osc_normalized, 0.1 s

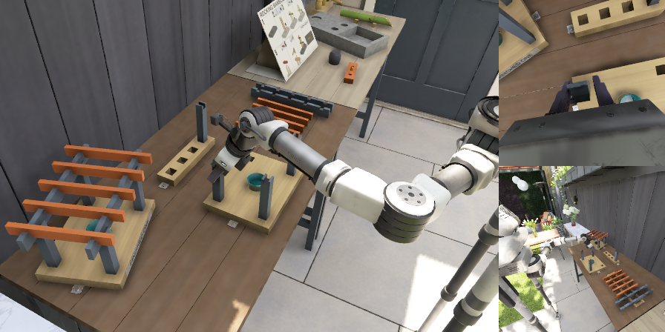R 802 311 121, 46 7 -88, 14 -99 0, 40. Camera 304 932 828, 41 -64 -65, -82 -57 4

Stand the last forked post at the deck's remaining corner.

[-0.028, -0.004, 0.074, 0.000, 0.000, 0.000, 0.27]
